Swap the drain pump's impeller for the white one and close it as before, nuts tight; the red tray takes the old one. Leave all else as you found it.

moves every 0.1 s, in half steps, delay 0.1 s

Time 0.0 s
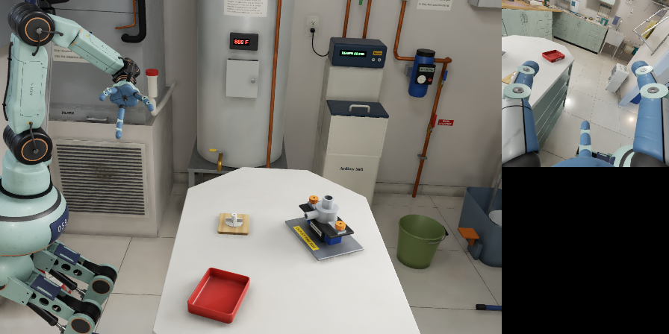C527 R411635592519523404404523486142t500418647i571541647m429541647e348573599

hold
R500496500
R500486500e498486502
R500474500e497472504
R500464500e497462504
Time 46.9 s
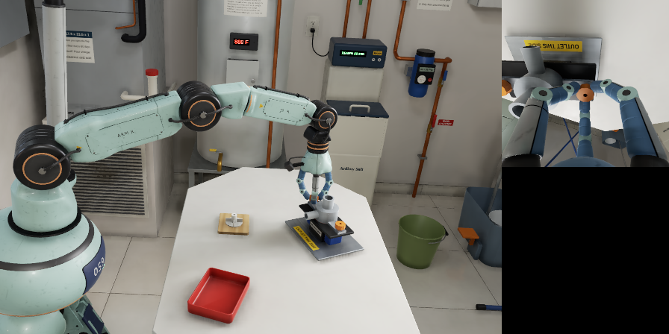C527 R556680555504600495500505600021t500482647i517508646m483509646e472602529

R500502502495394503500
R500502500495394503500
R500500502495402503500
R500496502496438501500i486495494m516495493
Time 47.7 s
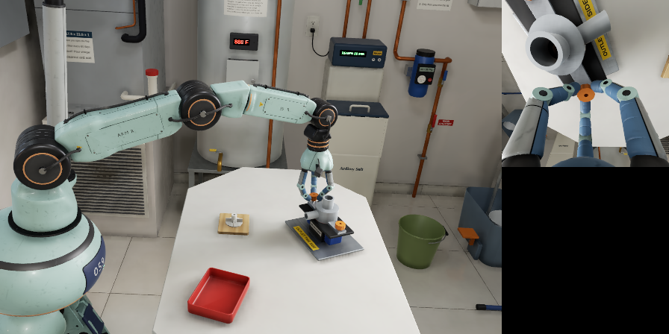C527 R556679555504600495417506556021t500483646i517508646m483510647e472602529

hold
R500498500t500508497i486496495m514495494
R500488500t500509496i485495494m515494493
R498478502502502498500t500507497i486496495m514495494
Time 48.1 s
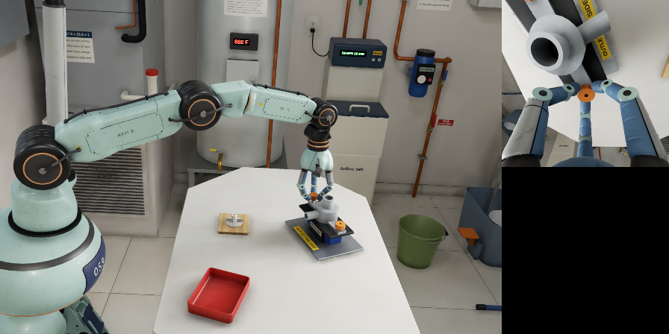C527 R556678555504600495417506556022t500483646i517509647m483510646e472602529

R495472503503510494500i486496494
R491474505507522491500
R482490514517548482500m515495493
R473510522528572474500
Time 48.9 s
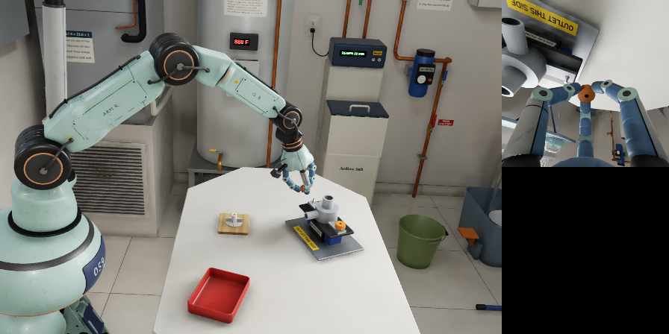C527 R547678564536592514491489599021t500484646i516510646m482510646e458571526

R471536534531594523500
R475542535519594539500
R475544537510594546500
R477542535504592545500
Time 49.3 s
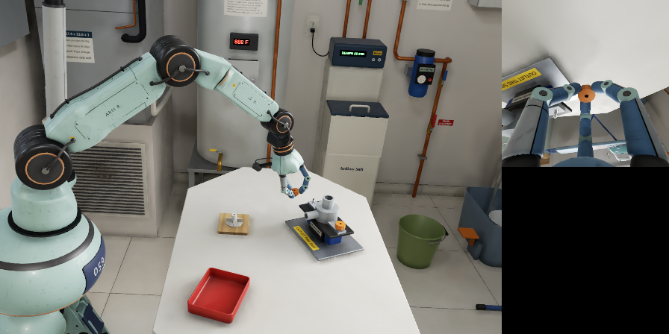C527 R541686571521597507561481577021t500484646i516510647m482510646e461580532

R482546526501572533500
R488550516499546520500
R493544507499522510500
R500536502
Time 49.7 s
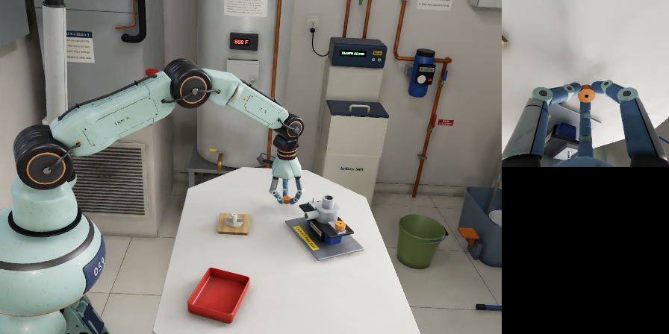C527 R537697575505600501588495548021t500484646i516510647m482510646e465593538

R502522500
hold
Rt500507497i484495492m517494492
hold
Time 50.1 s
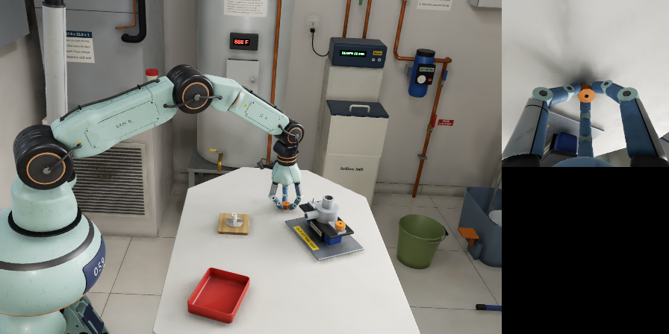C527 R537699575505600501588495548021t500484646i516510646m482510646e466595538

R500500500t500505498i487496494m514496494
Rt500502499i495498498m505498498
Rt500499500i501500500m499500500
R500500500500502500500t500497500i503501500m498501500
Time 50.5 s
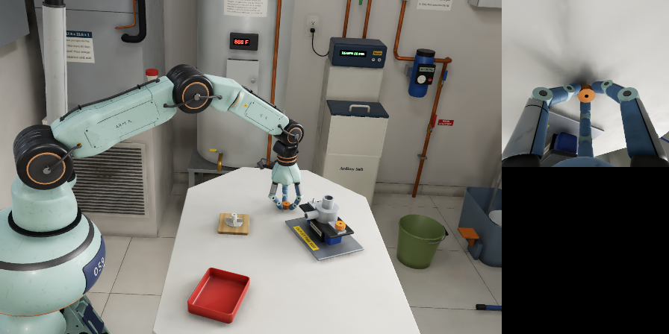C527 R537699575506600501588494548023t500483646i517510646m481511646e466595538

Rt500495500i504502500m497502500
Ri503502500
Rt500497500m499501500
Rt500497500i501501500
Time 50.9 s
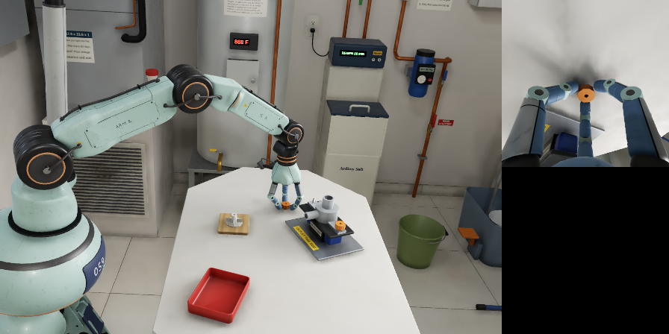C527 R537699575506600501588494547031t500478646i521512647m478512647e466595538

hold
R500498500t500498501
R500494500
R500476500
R498458500
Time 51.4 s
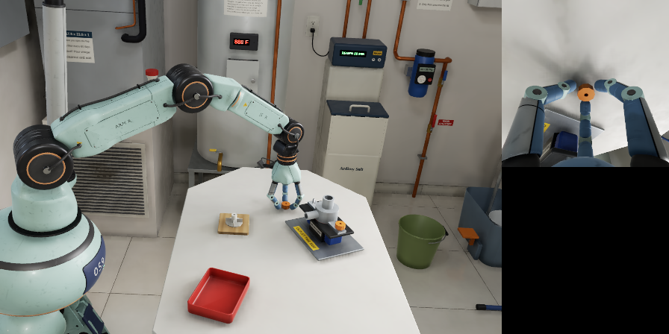C527 R537698575506600501588494547033t500475647i521512647m478512647e466594538

R498446500
R500438498500502500500
R503436494501510496500
R506436487503522494500
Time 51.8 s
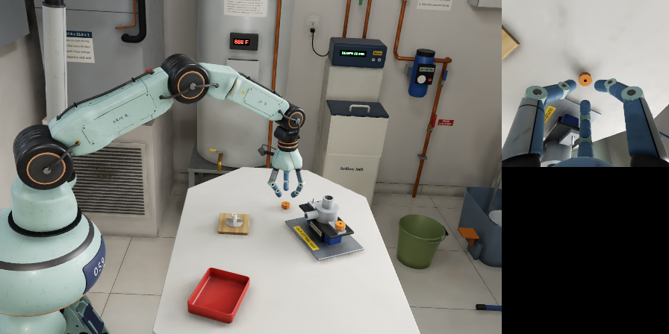C527 R537686575506600501589494545034t500475647i521512647m478512647e464588536

R514438472510546487500
R522444459517570480500
R527450451525584479500
R528456447531590478500
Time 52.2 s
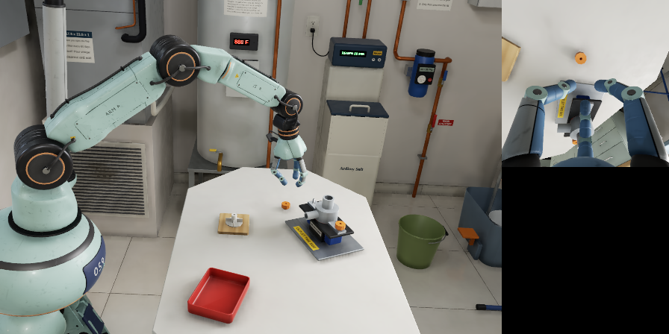C527 R541673568519598506598480505034t500475647i521513647m478512647e459576531

R530458444537594479500
R528460445541592482500
R530462446547588484500
R530464446550586487500
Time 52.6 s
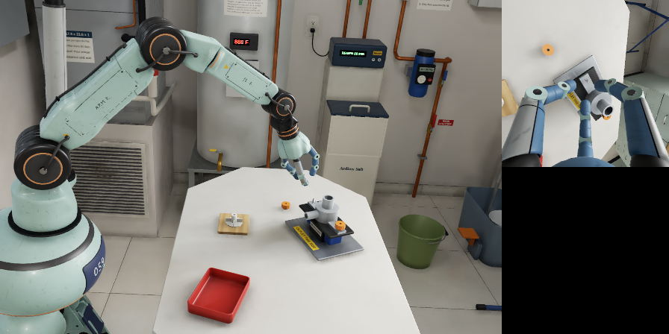C527 R548663556541591512573476436034t500475647i521513647m478512647e453564522

R532474444553586499500
R534486446553582514500
R536500449549582527500
R538510449545580539500
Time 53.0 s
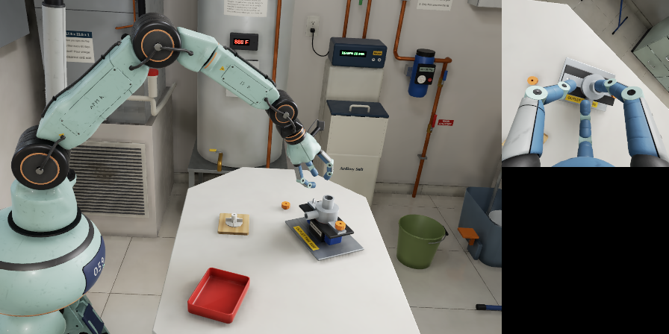C527 R556658544548586517517510402034t500475647i521513647m478512647e451560514

R538512449542582544500
R538514447538584546500
R538514447534588547500
R538516447530588547500
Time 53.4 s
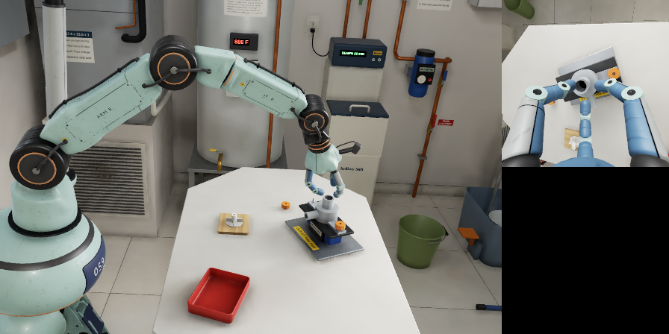C527 R564662531527594521441533426034t500475647i521513647m478512647e465575508

R535518451522582544500
R533524456516574541500
R520530475508546525500
R507534491503518508500
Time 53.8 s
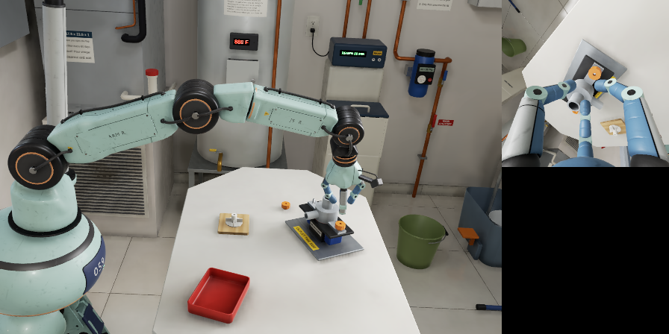C527 R570668522511597523406518471034t500475647i521513647m478512647e476598503

R502522500
hold
hold
hold
R500500500
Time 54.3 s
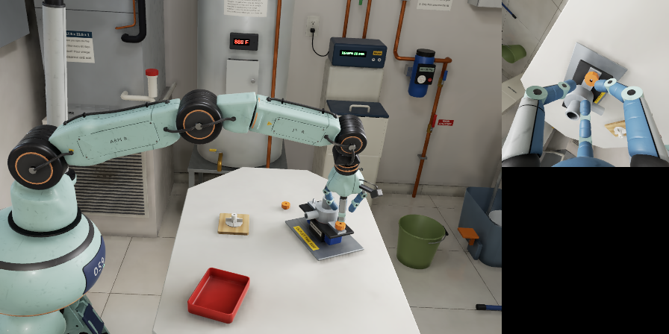C527 R570670522511597523406518472034t500475647i521513647m478512647e476599503

hold
hold
R500514500500500502500
R500530500
R500538498
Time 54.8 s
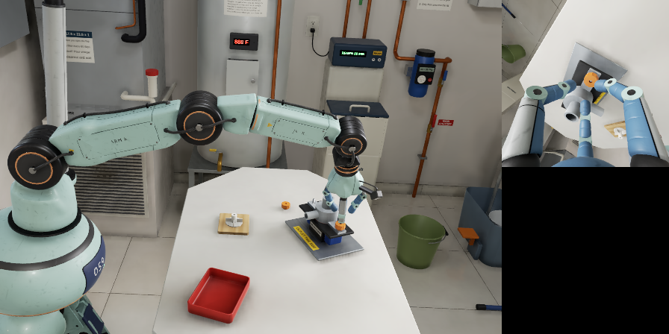C527 R570672522511597523405517472034t500475647i521513647m478512647e477600503

R500534498
R500530500
R500524500
R500514500
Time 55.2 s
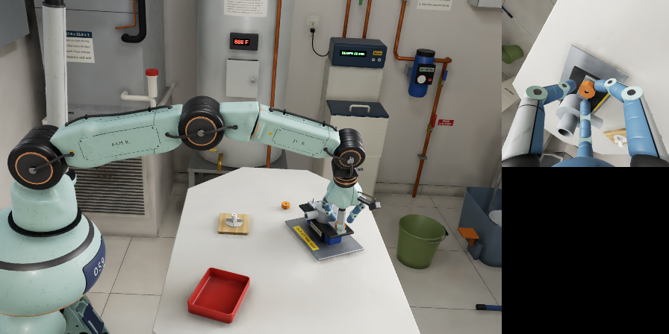C527 R570680522511597523405517472034t500475647i521513647m478512647e478603503

hold
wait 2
Rt500506500i496497500m504498500
hold
Rt500506500i496497500m504498500
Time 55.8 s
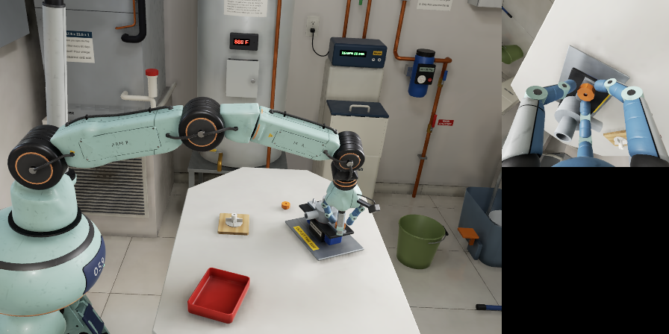C527 R570681522511597523405517472032t500476647i521512647m479512647e478604503

Rt500506500i500500499m504497500
Rt500502499i498499499m501499499
Rt500505497i492495496m507496497
Rt500509495i487493494m511494494
hold
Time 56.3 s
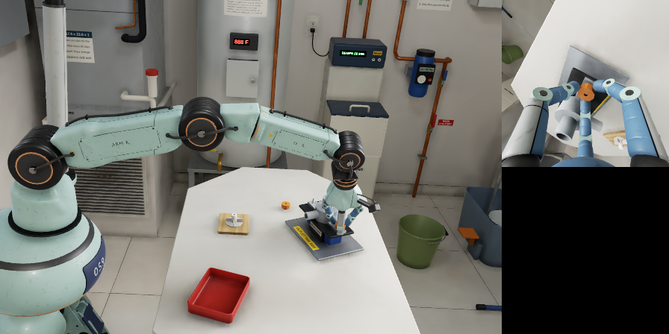C527 R570681522511597523405517472025t500481647i519511647m482510647e478604503

Ri490496496m510494495
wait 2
R500500500498492498500
R500500500497480495500
R500500500497462492500
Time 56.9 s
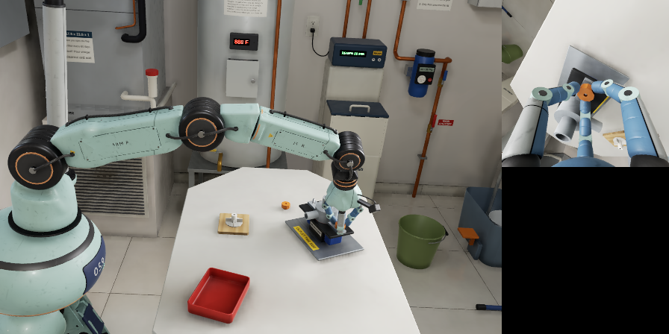C527 R570681522511597523406517470022t500482646i517510646m483510646e478604503

R500500500496446487500
R498500500493426481500
R498500500489410476500
R500500500489404476500t500509496i491495496m511494495
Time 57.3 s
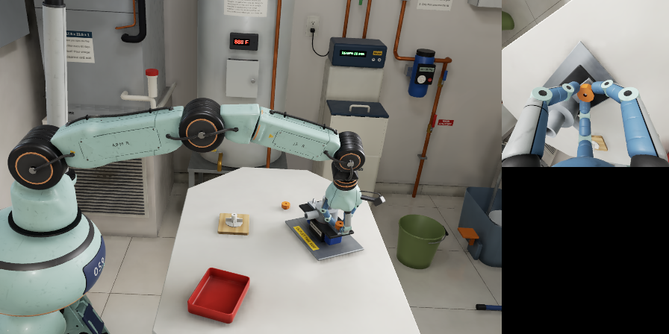C527 R570681522511597523428524435022t500482646i516510646m483509646e478604503

R500500500489402476500t500511495i490494495m512494494
R500500500489402476500t500510496i491495496m511495496
R500500500490400474500t500511495i490494495m512495495
R500500498490400474500t500509496i492495497m509496497
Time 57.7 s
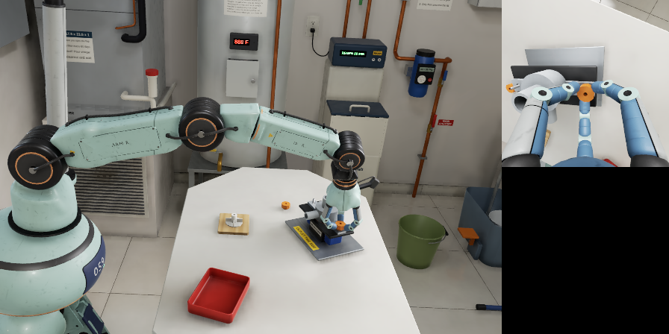C527 R570681522510597523495524403022t500481647i517510646m483509645e478604503

R500502498489402476500t500511495i490494495m511495496
R500502498490400474500t500510496i490495496m510496497
R500502498490402474500t500511495i489495494m511494496
R500502498489402476500t500512494i487494493m512493495
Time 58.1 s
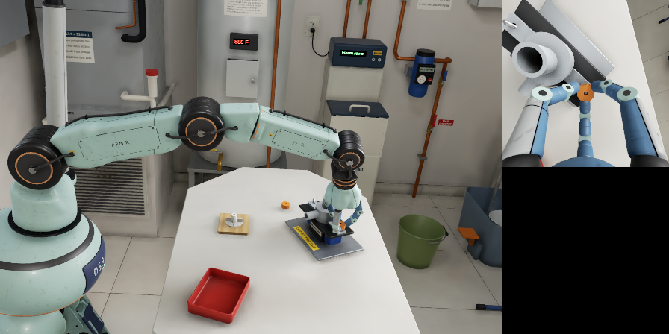C527 R570680522510597523567510426022t500482647i517509647m483509645e478603503

R502502498489402476500t500513494i485493492m512493494
R502504498490402474500
R502504498490402474500t500511495m513492494
R504504499489400476500
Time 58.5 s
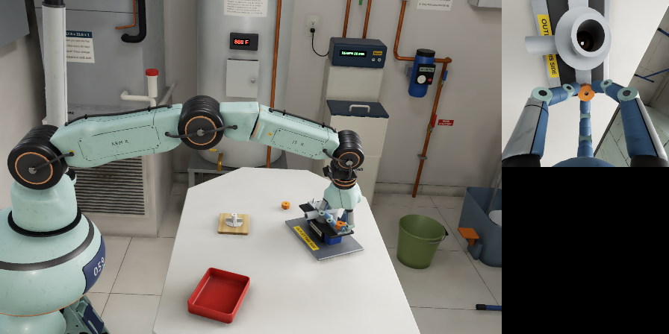C527 R569680522511597523599489501021t500483646i517509647m483509645e477602503

R504504499489402476500
R504504499490402474500
R504504499490400474500
R506504499489402476500m516491492
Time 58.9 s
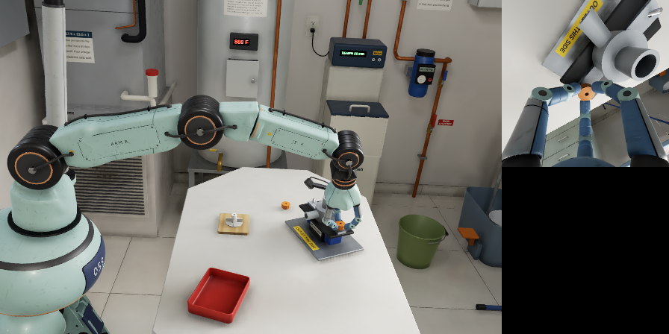C527 R569680521510597523575477562021t500484645i516510646m482510646e477603503

R506502501490400474500
R506502501490400474500
R506502503490400474500
R506502503490402474500t500508497m518491490
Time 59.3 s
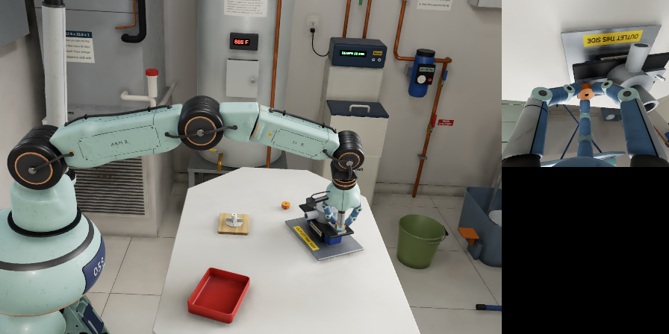C527 R569680521510597522507477597021t500484645i516510646m482510647e478603503

R504502503491402477500
R504504503491402477500
R504504503490402474500t499510496i489493495m518492490
R504504503490400474500
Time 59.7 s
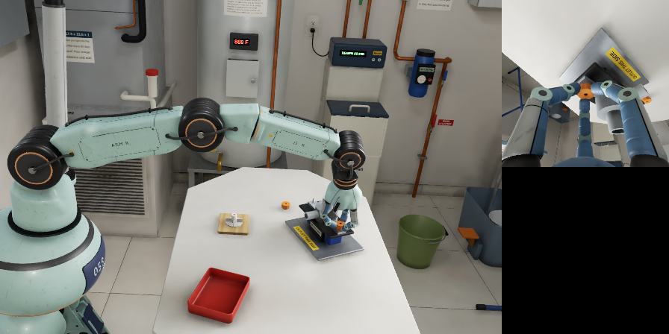C527 R570680521510597523436488576021t500483646i515510645m482509647e478604503

R503504505489406476500
R501504504494444485500
R502504502499480494500t499511495i491494496m517494491
hold
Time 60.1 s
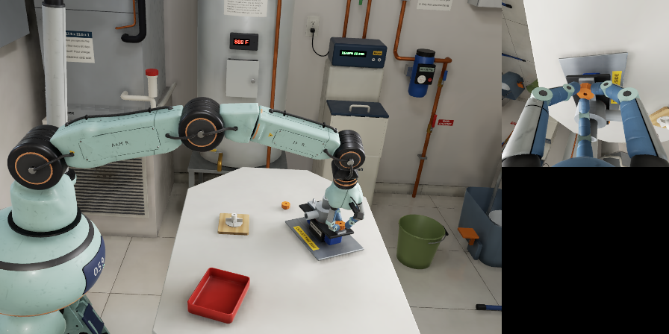C527 R570680521510597523403505524020t500482646i515509645m482508646e478604503

hold
R501504504500504500500t499509496i493495498m514496494
R499502504502510502500t500503499i498498499m505498498
R500500502503526507500t500499500i501501500m499500500
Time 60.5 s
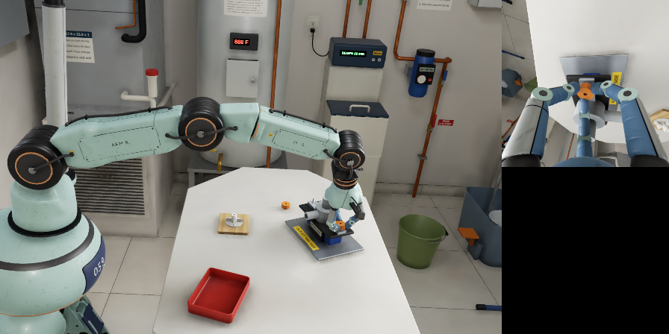C527 R570680521510597523403505523021t500482646i515509644m482508646e478604503

R502498502505542511500t500497500i502502500m497502500
R502498502508570515500t500496499i503503500m496502500
R500498502511592522500
R500498502511600524500t500498500m499500500
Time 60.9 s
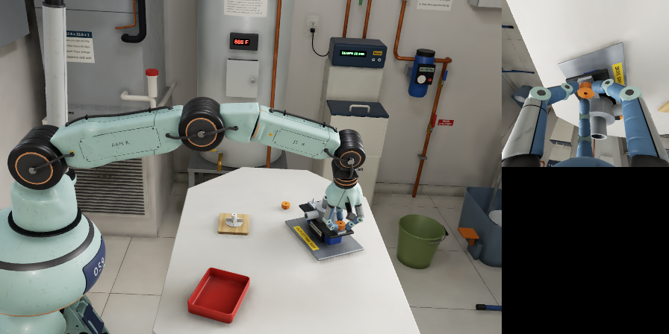C527 R570680521511597523416496554027t500479647i519510645m479510646e478603503

R500500500510602526500t500498500m500501500
R500500500512602526500i501500501
R500500500512606526500
R500500500511604524500i501500501
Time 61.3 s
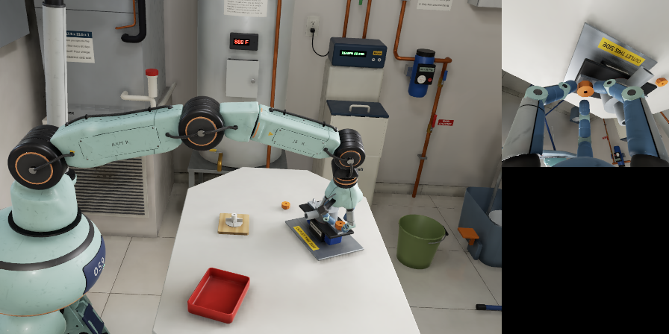C527 R570679521510597523479479596031t500476646i519512645m478511646e478603503

R500500500511602524500i501500501m500501500
R500500500512604526500
R500500500512604526500
R500500500510602526500
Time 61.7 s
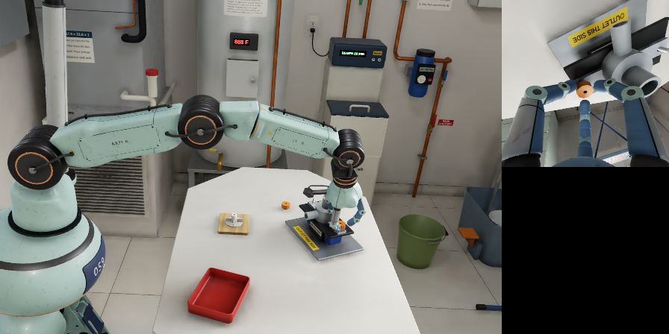C527 R570679521511597523557475578032t500476646i521512646m478512646e477603503

R500500500510602526500
R500500500512604526500i500501500
R500500500513604524500
R500500500511602524500
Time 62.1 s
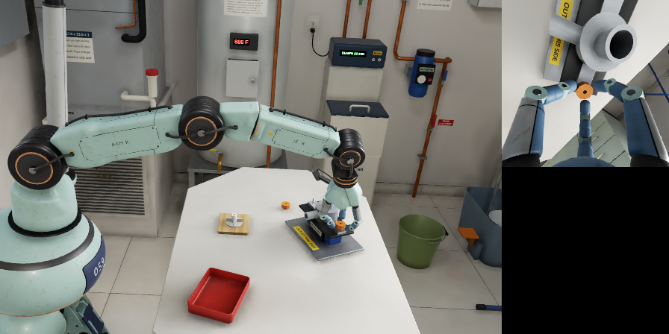C527 R570679522510597523598487512032t500476646i521512646m478512646e478603503

R500500500510604526500
R500500500512604526500
R500500500512604526500
R500500500510604526500
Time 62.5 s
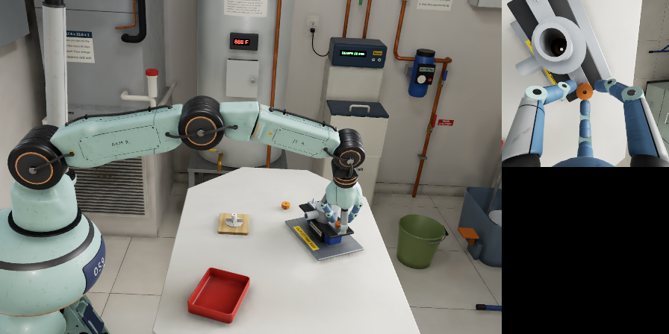C527 R570679522510597523578506438033t500476646i521513646m478512646e478603503

R500502500510604526500
R500500500511604524500
R500500500511604524500
R500500500512604526500
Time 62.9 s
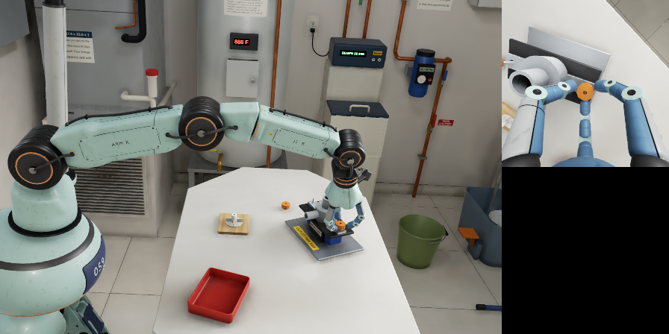C527 R570679521511597523510522403033t500476646i521513646m478512646e478603503

R500500500512602526500
R500502500511602524500
R500502500511604524500
R500502500510604526500
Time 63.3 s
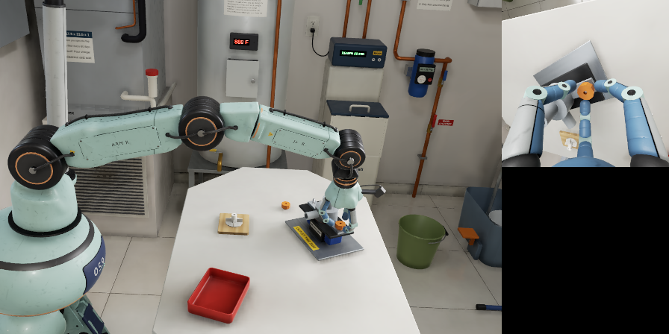C527 R570680521511597523435524428033t500476646i521513646m478512646e478603503

R500502500511596524500
R500504500508562515500
hold
hold
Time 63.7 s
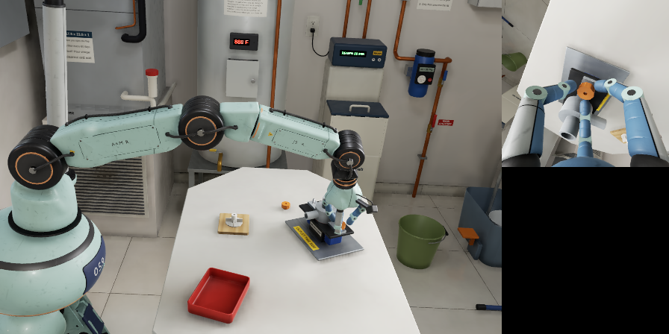C527 R570680521511597523402514486033t500476646i521513646m478512646e478603503

hold
R500502500t500504500i497497500m504498500
R500504500
R500504500498498500500t500504500i496498500m504498500
R500502500498496500500t500504500i496498500m501500500
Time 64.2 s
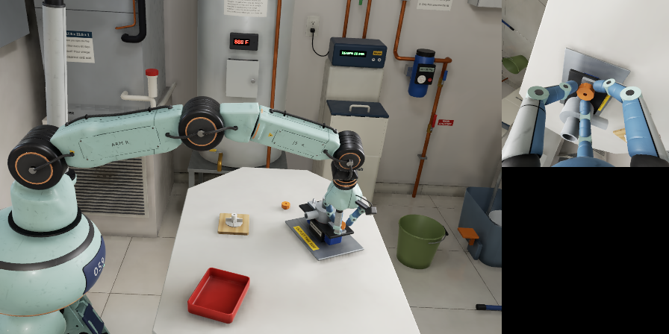C527 R570681521511597523402514486028t500479646i519511646m481511647e478603503

R500502500500492498500t500504500i500501500
R500502500499486496500t500501500i497498499m504498499
R500500500497470493500t500504497i492495496m510495496
R500500502495452489500t500508496i488492494m514493494
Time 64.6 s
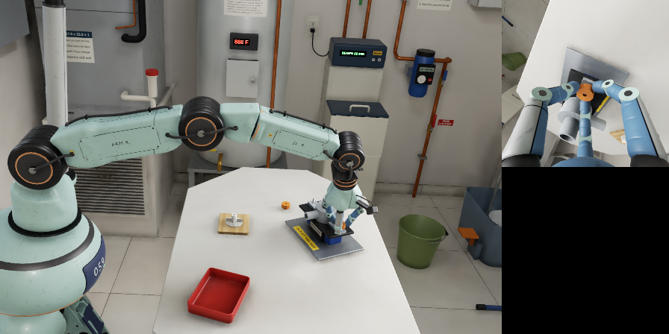C527 R570681521511597523403516479025t500481647i518511647m481511647e478603503

R500500500493428481500m512494494
R500500500489408476500
R500500500489400476500t500509496
R502498500490398474500
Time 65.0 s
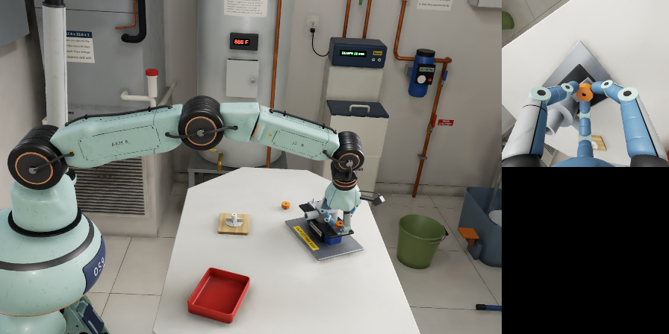C527 R570681521511597523429523433022t500480646i516510646m483509646e478603503

R502498500490396474500i490492495
R500500500488396474500t500508497i494494497m508497498
R500500500490400474500t500509496i493493496m509496497
R500500500490398474500t500508496i494493496m507497498
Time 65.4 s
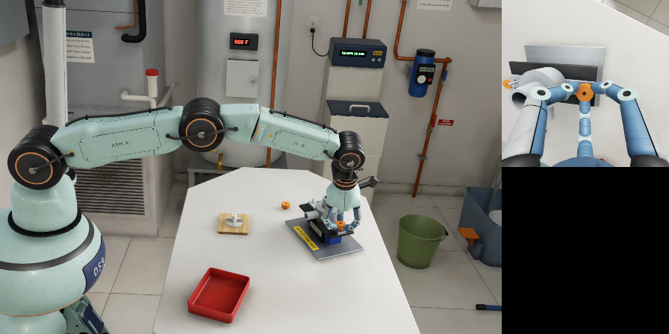C527 R570681521510597523501523403022t500480647i516510646m483509645e478604503

R502502500490398474500
R502502500490396474500m506497498
R500502500490398474500t500509496i491493495m507496498
R500502500490398474500t500510496i490492494m508494497
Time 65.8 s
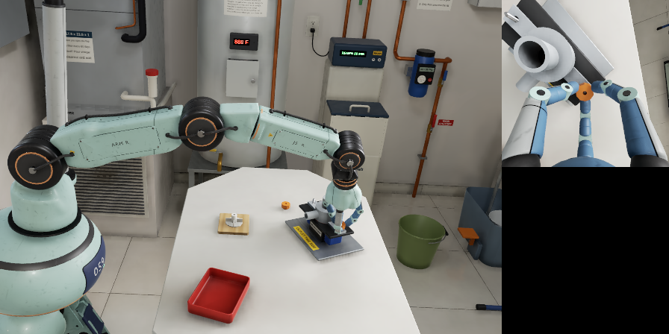C527 R570680521510597523572508432022t500480646i517509646m484509645e478604503

R500502500488396474500t500511496i488491493m509493496
R500502500490398474500t500510496
R500502500490398474500i488490492
R502502500490398474500i489489492m510492495
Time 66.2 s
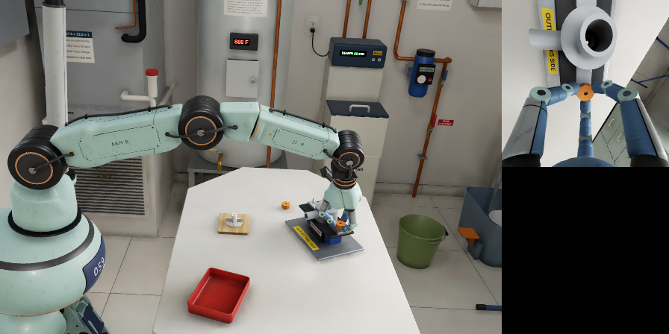C527 R570680521511597523599489502022t500482645i516511647m484510646e478603503

R502502500487398476500
R502502498488398474500
R502502498490398474500t500508497i489488493m512492494
R502502498490398474500
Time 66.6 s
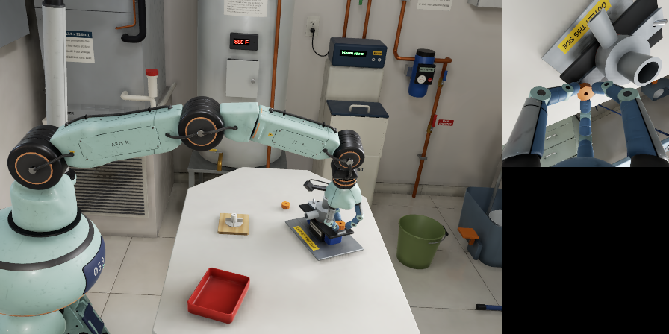C527 R570680521510597523566476572022t500483645i516511646m483510647e478603503

R502502500490398474500
R502502500490396474500
R502504500490396474500
R502504500490400474500
